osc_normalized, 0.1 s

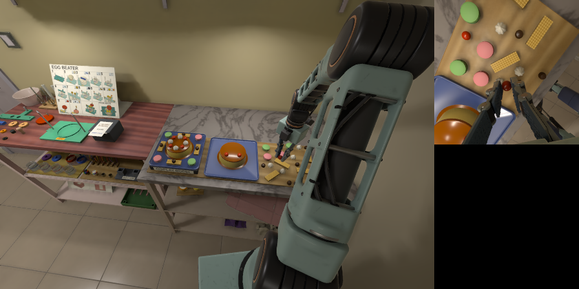R 466 -208 100, -1 0 -100, -83 -55 0, 20. Base. Camera 0 127 694, 69 -7 -72, -10 -99 0

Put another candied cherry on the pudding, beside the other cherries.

[0.070, 0.118, 0.018, 0.000, 0.000, 0.000, 0.72, 0.000, 0.000, 0.000]
